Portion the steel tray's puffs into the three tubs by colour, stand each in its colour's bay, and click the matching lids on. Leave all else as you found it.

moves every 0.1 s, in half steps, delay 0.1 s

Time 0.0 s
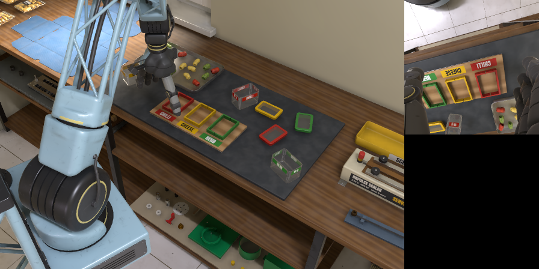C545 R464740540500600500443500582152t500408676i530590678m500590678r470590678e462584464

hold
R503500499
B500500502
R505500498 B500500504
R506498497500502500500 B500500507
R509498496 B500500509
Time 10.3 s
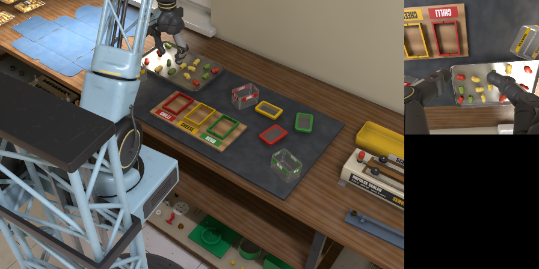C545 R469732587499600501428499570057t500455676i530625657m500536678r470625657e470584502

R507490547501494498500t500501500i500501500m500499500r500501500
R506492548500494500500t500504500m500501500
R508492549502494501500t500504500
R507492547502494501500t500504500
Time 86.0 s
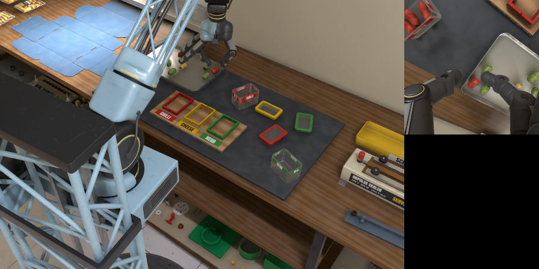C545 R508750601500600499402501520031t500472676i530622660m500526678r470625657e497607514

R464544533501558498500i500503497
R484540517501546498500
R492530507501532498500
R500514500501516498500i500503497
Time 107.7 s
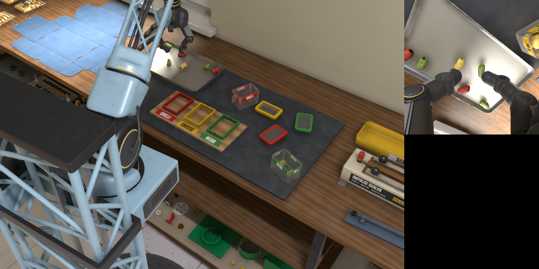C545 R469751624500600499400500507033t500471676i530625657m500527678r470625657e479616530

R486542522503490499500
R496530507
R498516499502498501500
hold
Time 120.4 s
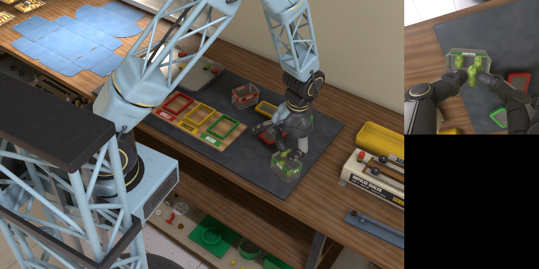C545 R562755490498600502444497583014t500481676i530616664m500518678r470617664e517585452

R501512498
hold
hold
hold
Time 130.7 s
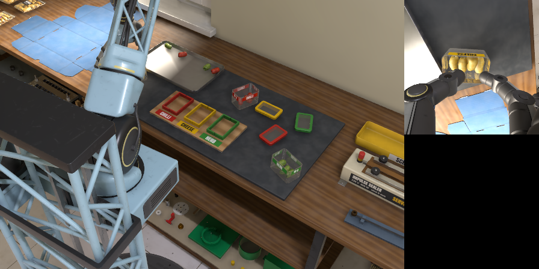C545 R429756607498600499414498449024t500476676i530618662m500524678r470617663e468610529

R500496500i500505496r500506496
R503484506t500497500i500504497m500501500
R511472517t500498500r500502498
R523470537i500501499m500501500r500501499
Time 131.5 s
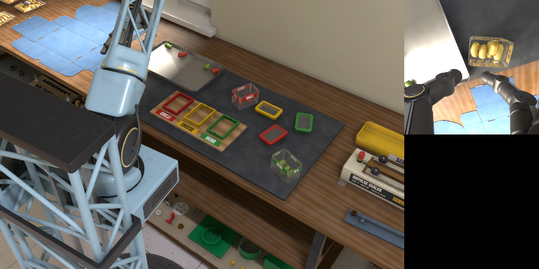C545 R437749621499600499414498449031t500472676i530624657m500526678r470624657e471614531

R562502596504498497500
R560500596504498497500
R558502595504498497500
R554512590502498496500
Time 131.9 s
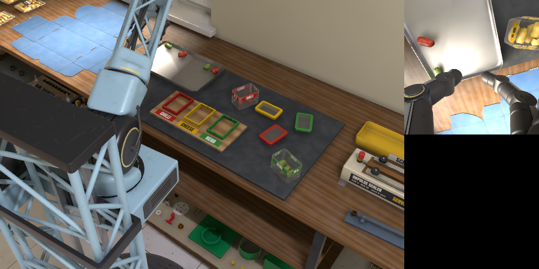C545 R450749641499600499415499448031t500472676i530624657m500526678r470624657e474628539

R548522580502498496500
R534536559504498497500
R523544537504498497500
R509538516504498497500
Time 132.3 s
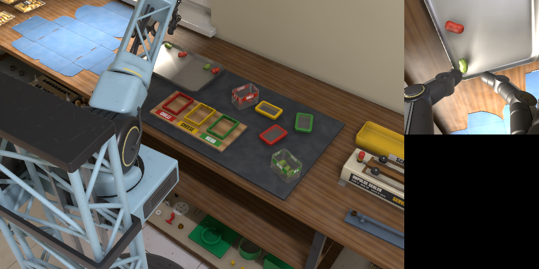C545 R459755656500600500416500446031t500472676i530624657m500526678r470624657e472646547

R501528507
R501514503
hold
hold
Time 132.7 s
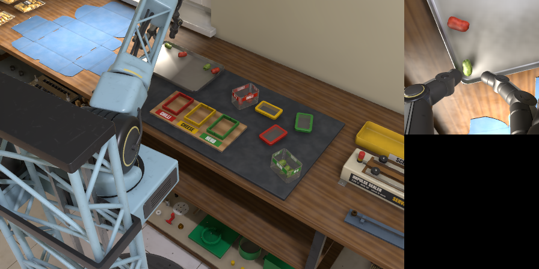C545 R460760658501600501416502446031t500472676i530624657m500526678r470624657e471652549

hold
R498508499500492500500
R495518502500484500500
R494526503500482500500
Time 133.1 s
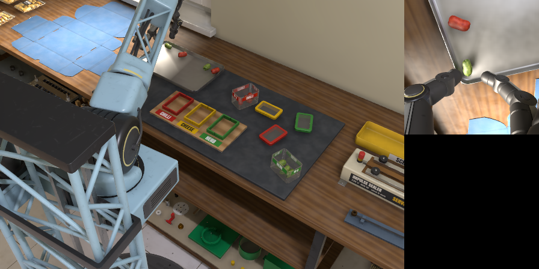C545 R460761658501600501418502443031t500472676i530624657m500526678r470624657e471652549

R494528503500486500500
R497522501500492500500
R498514499
R497512496
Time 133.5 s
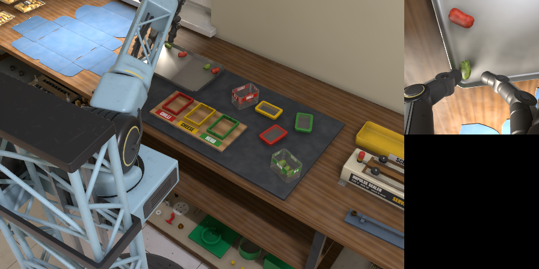C545 R459766658501600501423502436031t500472676i530624657m500526678r470624657e470656550

R496514495
R494514494
R494512494
R492510494
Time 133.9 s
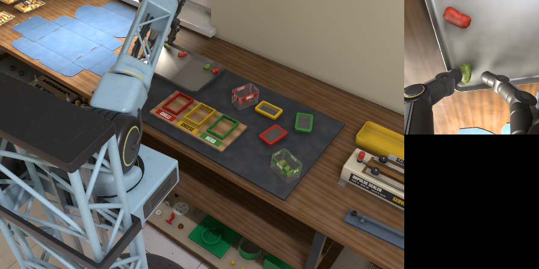C545 R458769657501600501423502436031t500472676i530624657m500526678r470624657e470657550

R492508494
R496506495
R498506499
hold
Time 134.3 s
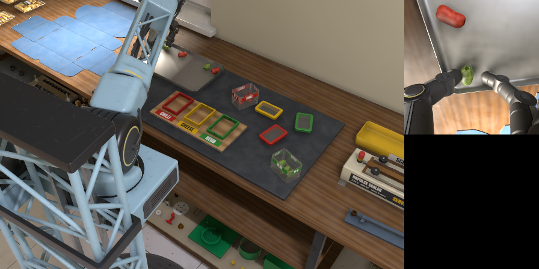C545 R456770656501600501423502436031t500472676i530624657m500526678r470624657e470656550

hold
hold
hold
Rm500501501
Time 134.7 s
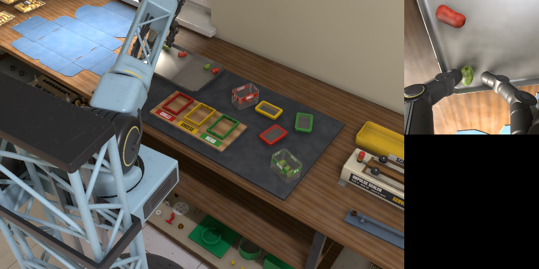C545 R456770656501600501423502436031t500472676i530624657m500526678r470624657e470657550

hold
hold
Rt500504500m500498501
Rt500505500m500496501
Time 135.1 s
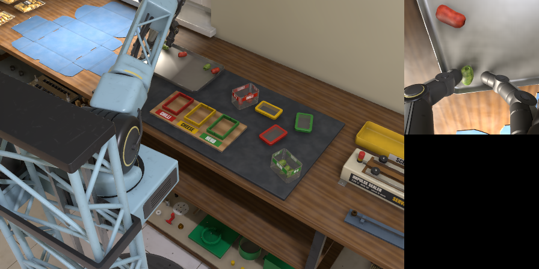C545 R456770656501600501423502436030t500472676i530624657m500526678r470624657e470657550

Rt500505500
Rt500505500m500495500
Rt500505500m500494500
Rt500505500
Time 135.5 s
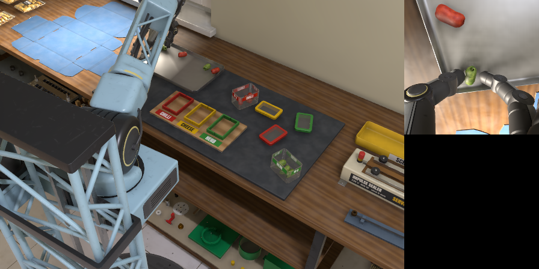C545 R456770656501600501423501436021t500477676i530624657m500522678r470624657e470657550

Rt500505500m500495500
Rt500505500m500495500
Rt500502499i500499501m500497499r500499501
Ri500496503r500496503
R503502499i500495505r500495505
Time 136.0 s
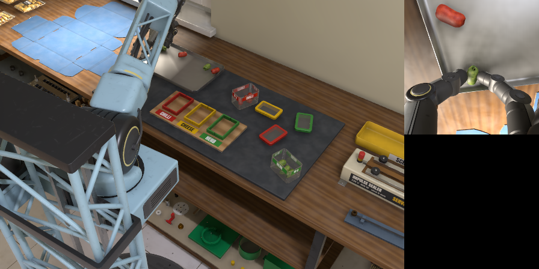C545 R456770656501600501423502436014t500481676i530624657m500519679r470624657e470657550

R503496499i500494505r500495505
R503480499r500496504
R500460500i500499501r500499500
R503436495500504500500
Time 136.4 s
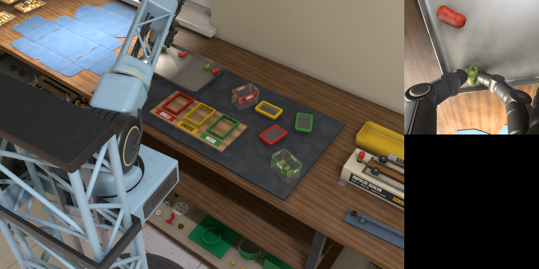C545 R456769656501600501423502436015t500481676i530616664m500519678r470619662e470655550

R508420484500510500500
R526420460500518500500
R546436427500522500500
R563462402499524502500
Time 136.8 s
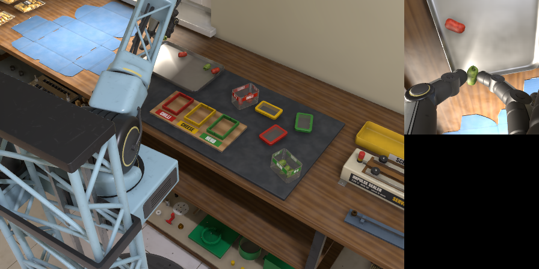C545 R459754653502600501419502441015t500481676i530620661m500519678r470615665e473642545

R570482390499524502500
R573496385497526501500e557420431
R571500384497528501500
R570500386497530501500
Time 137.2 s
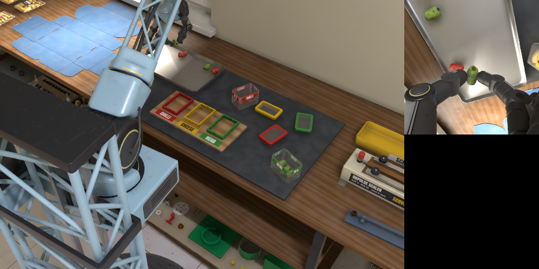C545 R473749631502600502410502457015t500481676i530620661m500519678r470615666e485621531

R572498386497530501500
R572500386498530504500
R572500386498532504500
R572500386497534501500
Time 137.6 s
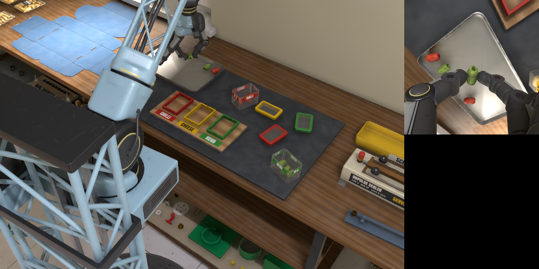C545 R488749607501600501403501477015t500481676i530620661m500519678r470615666e492608517

R569498387497534501500
R571498388497534501500
R572500386499534502500
R572500386499534502500
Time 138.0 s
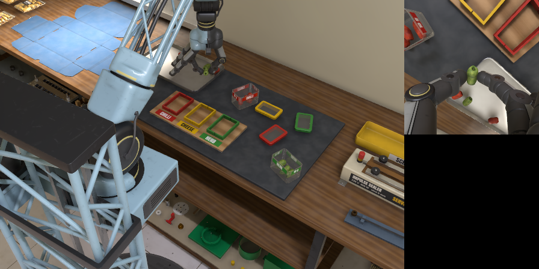C545 R503749584500600501400500502015t500481676i530620661m500519678r470614666e497597503

R570500386499534502500
R571498388497534501500
R571500388497532501500
R569500387499532502500
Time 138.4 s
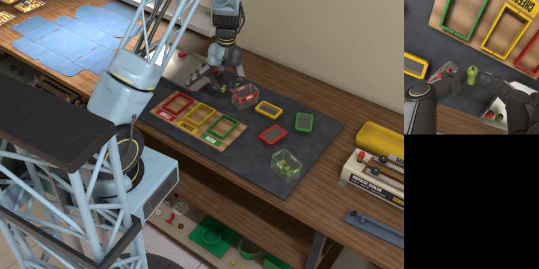C545 R518749560500600501404499527015t500481676i530620661m500519678r470614666e501590490

R572500386500532500500
R569498387500532500500
R569498387499532502500
R572500386499532502500
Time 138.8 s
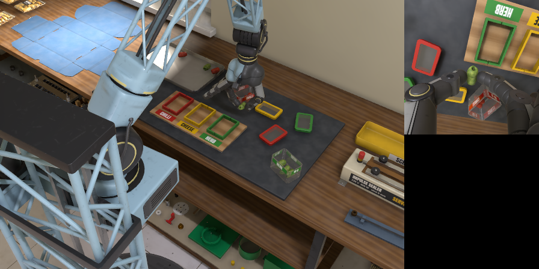C545 R532749536499600501412499548015t500481676i530620661m500519678r470614666e505585476

R572502386498530499500
R571500388498528499500
R569500387500526500500
R567502391500526500500
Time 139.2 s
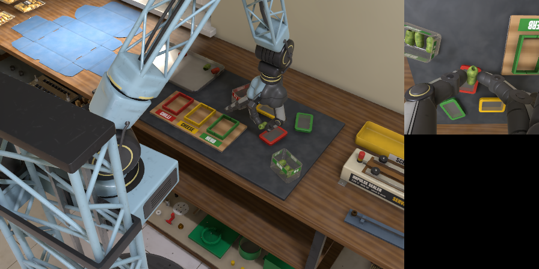C545 R548749513499600501425498566015t500481676i530620661m500519678r470614666e509583463

R562504401500524500500
R550512418498522499500
R538524437498522499500
R523528460500516500500
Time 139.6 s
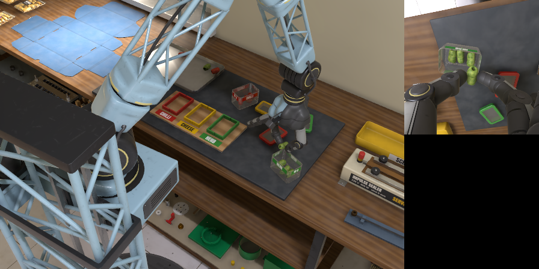C545 R561750492499600502438498579015t500481676i530620661m500519678r470614666e514583452

R512524482500508500500
R504516493
R500508500
hold
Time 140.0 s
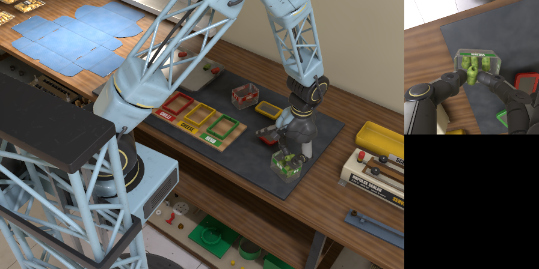C545 R564755487499600502444497583015t500481676i530620661m500519678r470614666e519586451

R500500500
hold
Rt500501500m500498500r500503498
Rt500499500m500499500r500501500
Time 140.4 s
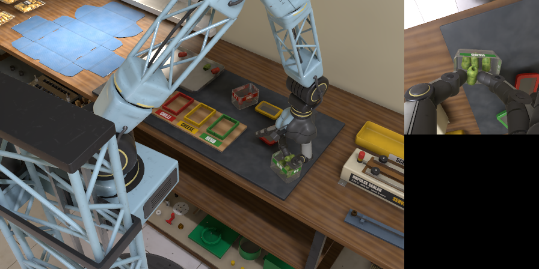C545 R564756487499600502444498583015t500481676i530620661m500519678r470614666e519587451

Rm500501500
Rt500499500
Rt500499500m500502500r500498501
Rt500498500m500502500r500497503
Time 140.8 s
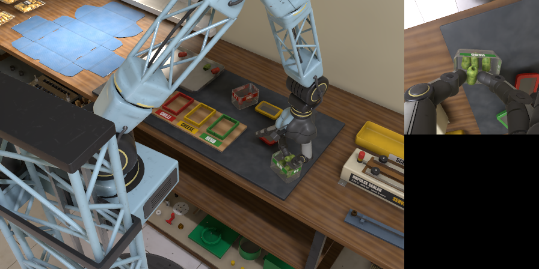C545 R564756487499600502444498583017t500480676i530620661m500520678r470615665e519587451

Rt500495500m500504500r500499501
Ri500503498r500506496
Ri500504497r500510492
Rt500498500r500509492
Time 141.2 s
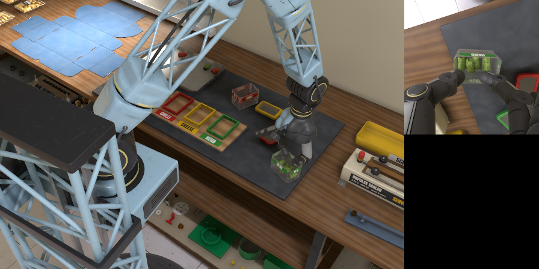C545 R564756487499600502444498583023t500476676i530620661m500523678r470614666e519587451

R497490505t500498500i500503497m500501500r500507494
R492474514
R482466534
R469472558500502500500
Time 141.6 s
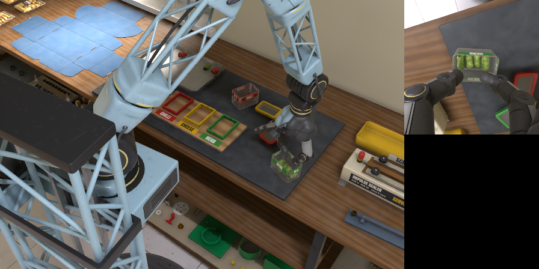C545 R564754487499600502444498583027t500474676i530623658m500524678r470624658e517585451

R455482585500506500500
R444492601497506501500
R438498612497506501500
R437502618500506500500
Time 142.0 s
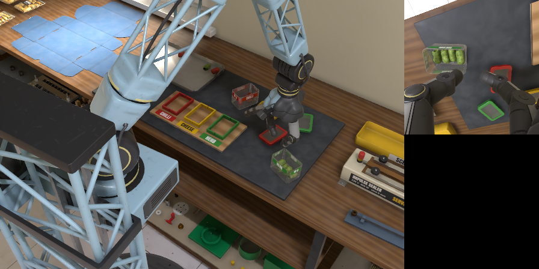C545 R555749504499600501447498585028t500473676i530624657m500524678r470625657e510583460

R438500616500508500500
R439500615500508500500
R438500616500508500500
R436500616501508498500e460512576
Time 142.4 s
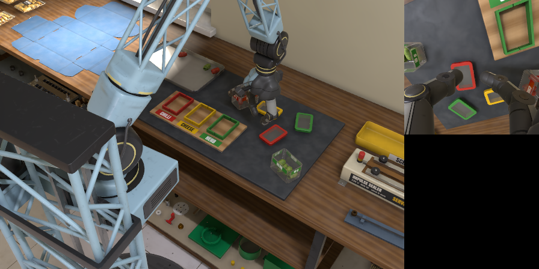C545 R541749528499600501452499588028t500473676i530624657m500524678r470625657e504584476

R436500616501508498500
R438500616500508500500
R439500615500508500500
R439500615500508500500
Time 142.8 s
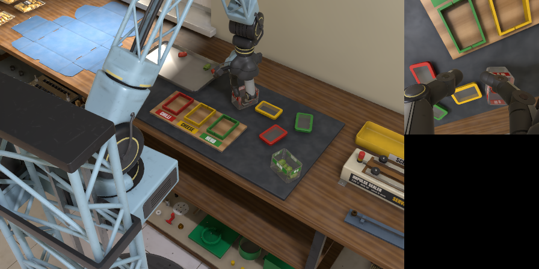C545 R528749552500600500457500590028t500473676i530624657m500524678r470625657e496588492

R436500616500508500500
R438500616500510500500
R439500615501510498500
R438500616501508498500
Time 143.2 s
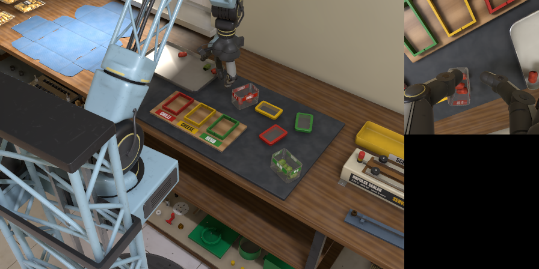C545 R515749576500600499463501593028t500473676i530624657m500524678r470625657e488594506

R438500616500508500500
R439500615500508500500
R437500614500508500500
R437500614501508498500
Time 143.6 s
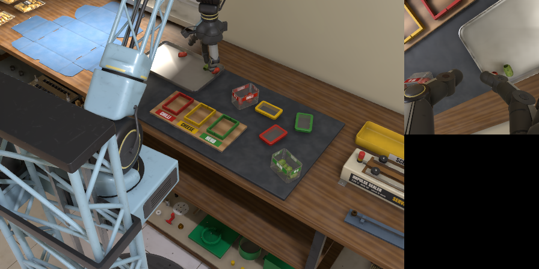C545 R502749601500600498470502595028t500473676i530624657m500524678r470625657e480603519

R439502615503508499500
R438502616502508501500
R441504611500508500500
R443512603501506498500
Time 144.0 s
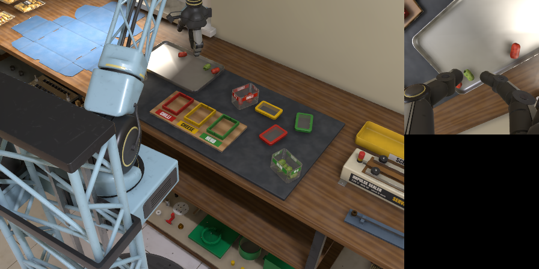C545 R488749625500600498476502597028t500473676i530624657m500524678r470625657e472616532

R453524584503506499500
R468540560503506499500
R484544534
R493538517502502501500
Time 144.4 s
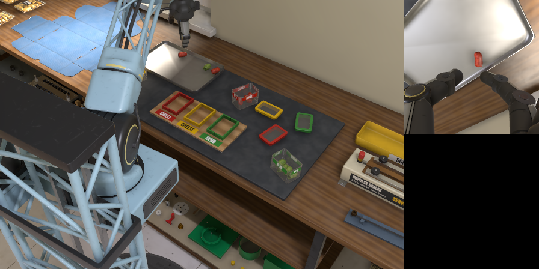C545 R478754643500600497480503598028t500473676i530624657m500524678r470625657e465632543

R498522504
hold
R500502500
hold
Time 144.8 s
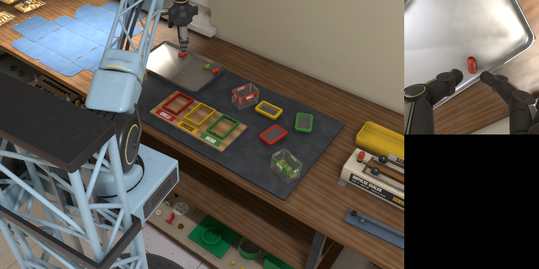C545 R477760645500600498481502598028t500473676i530624657m500524678r470625657e465637545

hold
R498516499503488499500
R498532499503476499500
R498546499502476501500
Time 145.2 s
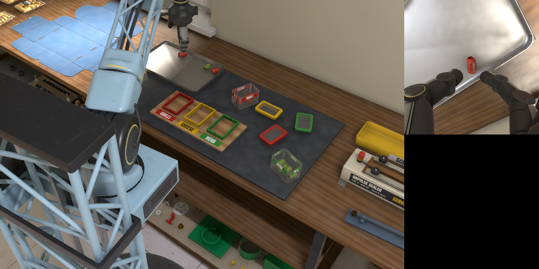C545 R477761645500600499478501598028t500473676i530624657m500524678r470625657e465637545

R498546499502484501500
R499536497
R500520500
R502508501
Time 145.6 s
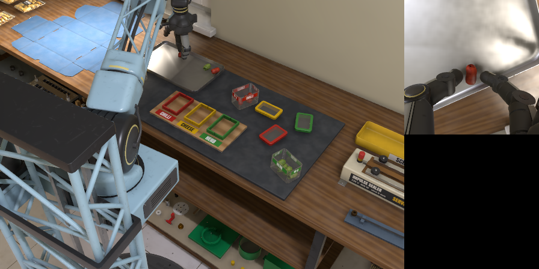C545 R476770645500600500466500594028t500473676i530624657m500524678r470625657e466641547

R501504498
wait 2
Rt500504500m500496500
Rt500505500m500495500
hold
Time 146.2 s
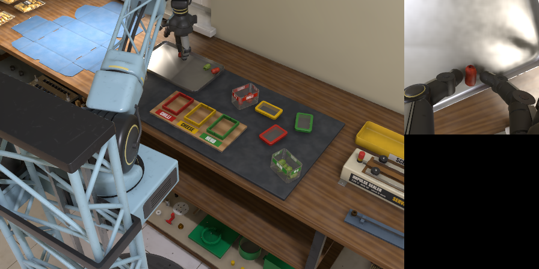C545 R476770645500600500466500594025t500474676i530624657m500523678r470625657e466642547

Rt500505500m500495500
Rt500505500m500495500
Rt500505500m500495500
Rt500501500m500499500
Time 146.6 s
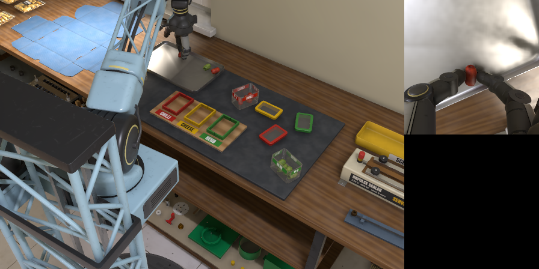C545 R476770645500600500466500594016t500478676i530624657m500518678r470625657e466642547

Rt500502499i500498502m500497499r500499501
R500502500i500495504r500497502
R500496500i500494505r500497503
R501482498i500495504r500497502
R501462498i500497503r500495504
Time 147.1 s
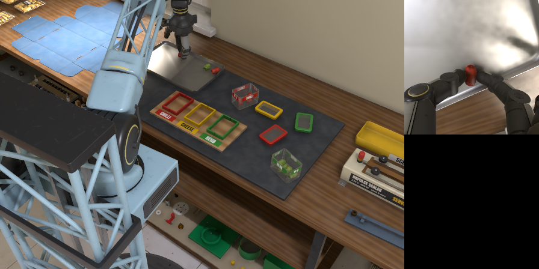C545 R476770645500600500466500594015t500479676i530620661m500517678r470622660e466642547

R505442496500506500500
R510424490500516500500
R525422470500528500500i500501499
R544432442502534501500
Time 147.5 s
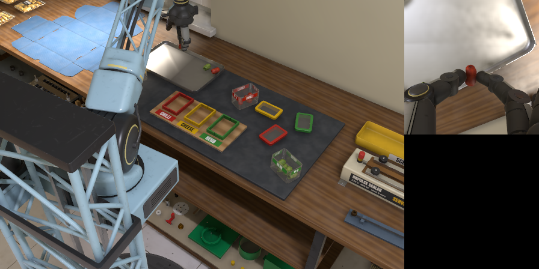C545 R478757644500600500474500596015t500479676i530618663m500517678r470617663e466634544

R561456419500538500500
R572478407500542500500
R573496405499544502500
R576500404499544502500
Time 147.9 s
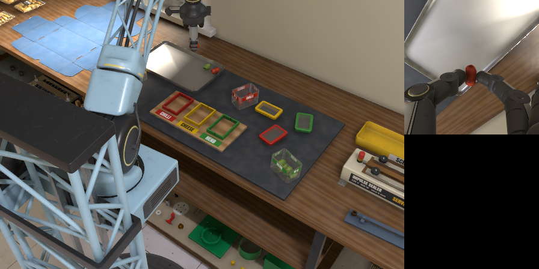C545 R491749627501600501502499600015t500479676i530617664m500517678r470617663e469617534

R576500404500546500500
R574498403500548500500
R574498403498548499500
R577500403498548499500
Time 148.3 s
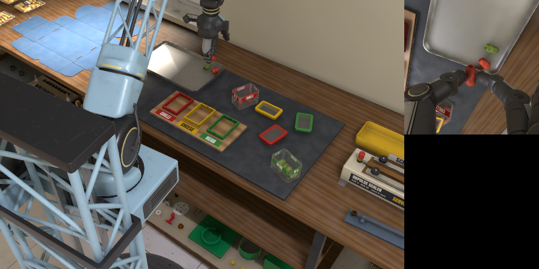C545 R507749607500600502536498593015t500479676i530616664m500517678r470617663e474607525

R574500403500546500500
R574500403500546500500
R572502407498544499500
R563506416498540499500e511484479
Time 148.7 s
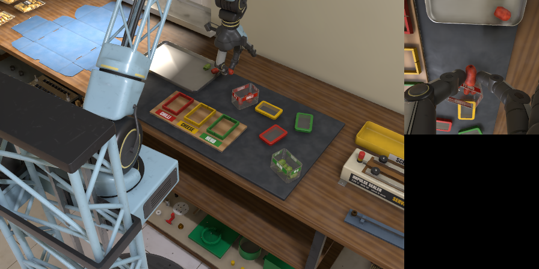C545 R523749586501600502565498576015t500479676i530616664m500517678r470617663e479600516

R553514431498538499500
R541522449500536500500
R526528468500528500500
R513524484498518499500
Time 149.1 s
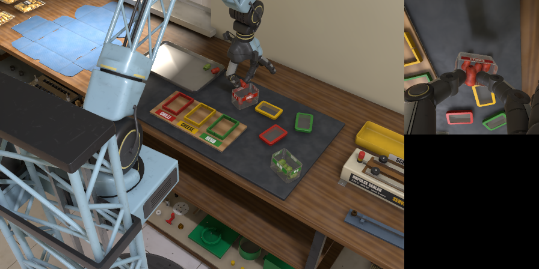C545 R533753573501600502583498555015t500479676i530616664m500517678r470617663e482598513

R504516493499510497500
hold
R500500500500500500500
hold
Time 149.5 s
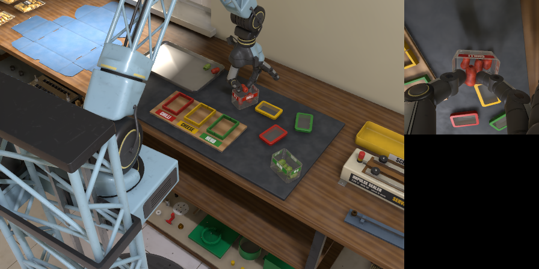C545 R534756572502600501587497550015t500479676i530616664m500517678r470617663e483599515

hold
Rt500501500i500502499m500499500
Rt500499500i500501500m500499500
R500500500m500501500
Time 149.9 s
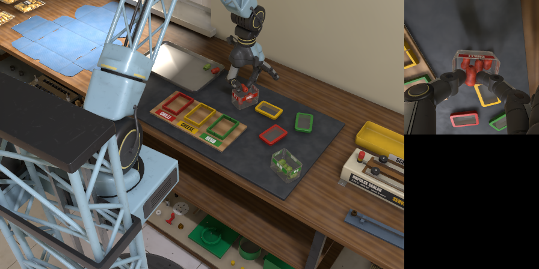C545 R534756572502600501587498550016t500479676i530617664m500518679r470617663e483600515

Rt500499500
Rt500499500i500499501m500502500
Rt500498500
Rt500496500m500504500
